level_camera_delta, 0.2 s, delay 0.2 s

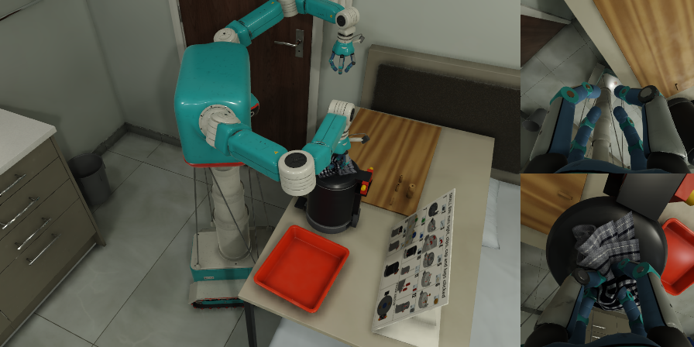R 221 971 1037, 1 100 0, -73 1 -68, 6, tips 0 -3 121, 14 0 121, 0 16 116, -14 0 121. L 301 899 1531, -1 100 0, 97 1 -26, 28, tips 0 21 123, 20 0 123, 0 -20 123, -20 0 123. Base. Camera 1239, -2 70 72, 100 3 0

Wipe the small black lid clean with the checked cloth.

R493502497500500500494t500529474i461500465m500477485r538500466 L500500500500500500499i500500500m500500500r499500500 B500500500
